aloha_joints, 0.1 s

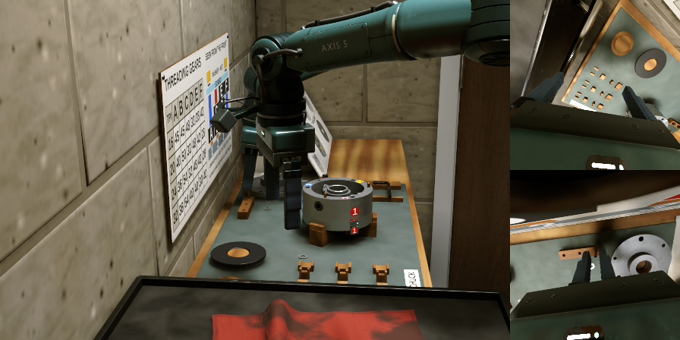R joints 91 12 -111 46 101 -67 28, 650 -130 64, 17 1 -98, 10 -99 0, 17. L joints 115 43 -123 84 110 -77 54, 527 280 167, 0 0 -100, 36 -93 0, 108. Torso joints 428. Base. Camera 406 1196 505, 16 -94 -30, -99 -16 -3
[2.010, 0.746, -2.152, 1.464, 1.926, -1.348, 0.948, 0.98, 1.585, 0.203, -1.945, 0.808, 1.755, -1.163, 0.494, 0.15, 0.428, 0.000, 0.000, 0.000]

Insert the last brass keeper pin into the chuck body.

[2.010, 0.746, -2.152, 1.464, 1.926, -1.348, 0.948, 0.98, 1.584, 0.203, -1.944, 0.804, 1.756, -1.163, 0.490, 0.00, 0.428, 0.000, 0.000, 0.000]
